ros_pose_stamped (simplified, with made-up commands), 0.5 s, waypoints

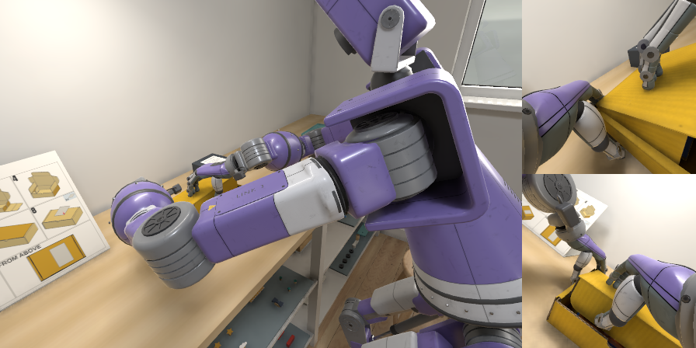R 553 50 94, 33 16 -93, 93 13 35, 60, tips 15 8 124, 21 83 126, 4 84 125, -13 80 122. L 644 110 35, -2 -31 -95, -84 52 -15, 79, tips 15 0 125, 21 -95 125, 4 -93 126, -13 -94 122. Base. Camera 55 566 516, 44 -77 -45, -88 -48 -4
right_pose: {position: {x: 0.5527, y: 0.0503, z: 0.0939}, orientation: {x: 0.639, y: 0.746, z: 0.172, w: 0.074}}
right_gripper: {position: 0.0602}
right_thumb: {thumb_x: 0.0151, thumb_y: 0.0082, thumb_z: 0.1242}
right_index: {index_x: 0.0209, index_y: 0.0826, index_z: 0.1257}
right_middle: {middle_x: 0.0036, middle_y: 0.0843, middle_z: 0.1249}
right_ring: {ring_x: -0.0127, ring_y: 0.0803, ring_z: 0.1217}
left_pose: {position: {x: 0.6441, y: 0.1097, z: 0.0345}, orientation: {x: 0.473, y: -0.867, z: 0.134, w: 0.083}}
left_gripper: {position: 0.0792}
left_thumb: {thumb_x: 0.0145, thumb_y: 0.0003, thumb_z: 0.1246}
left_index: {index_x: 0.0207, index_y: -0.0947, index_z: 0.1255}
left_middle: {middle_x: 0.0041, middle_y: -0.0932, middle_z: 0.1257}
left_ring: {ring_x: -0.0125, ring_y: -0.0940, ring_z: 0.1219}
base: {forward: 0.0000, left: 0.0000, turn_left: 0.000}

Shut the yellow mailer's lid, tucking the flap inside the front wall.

right_pose: {position: {x: 0.5353, y: 0.0519, z: 0.0859}, orientation: {x: 0.651, y: 0.750, z: 0.120, w: 0.010}}
right_gripper: {position: 0.0632}
right_thumb: {thumb_x: 0.0152, thumb_y: 0.0071, thumb_z: 0.1242}
right_index: {index_x: 0.0209, index_y: 0.0837, index_z: 0.1257}
right_middle: {middle_x: 0.0035, middle_y: 0.0857, middle_z: 0.1245}
right_ring: {ring_x: -0.0127, ring_y: 0.0818, ring_z: 0.1218}
left_pose: {position: {x: 0.6440, y: 0.1095, z: 0.0339}, orientation: {x: 0.475, y: -0.866, z: 0.134, w: 0.082}}
left_gripper: {position: 0.0772}
left_thumb: {thumb_x: 0.0146, thumb_y: 0.0002, thumb_z: 0.1247}
left_index: {index_x: 0.0217, index_y: -0.0912, index_z: 0.1265}
left_middle: {middle_x: 0.0041, middle_y: -0.0933, middle_z: 0.1257}
left_ring: {ring_x: -0.0125, ring_y: -0.0941, ring_z: 0.1219}
base: {forward: 0.0001, left: 0.0004, turn_left: 0.001}
